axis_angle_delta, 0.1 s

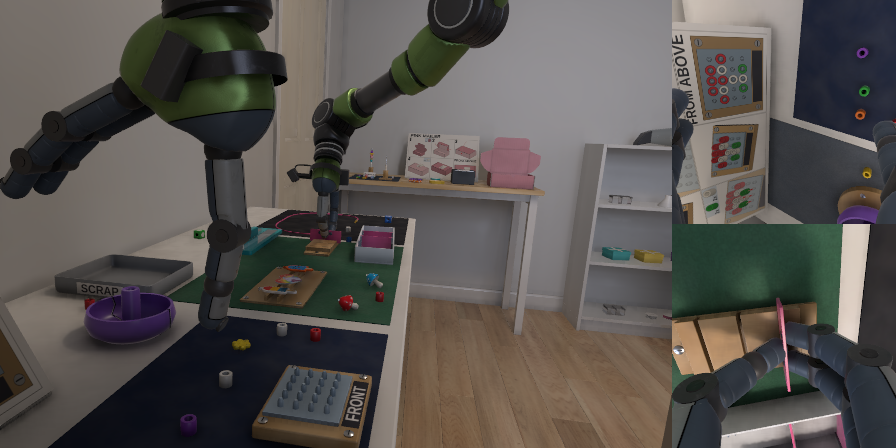R 484 -424 33, 1 -10 -99, 4 -99 10, 0, tips 0 -6 144, 12 6 146, -12 6 146. L 451 265 162, 50 0 -87, -87 0 -50, 126, tips 0 75 145, 12 -74 147, -12 -74 147. Base. Camera 257 520 233, 21 -96 -19, -97 -22 4

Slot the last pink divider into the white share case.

right position: 0.0 -0.1 1.9; gripper: 0.0; thumb: 0.0 2.8 -1.8; index: 0.0 -2.3 -1.3; middle: 0.0 -2.4 -1.4
left position: 0.0 0.0 0.0
base: 0.0 0.0 0.0
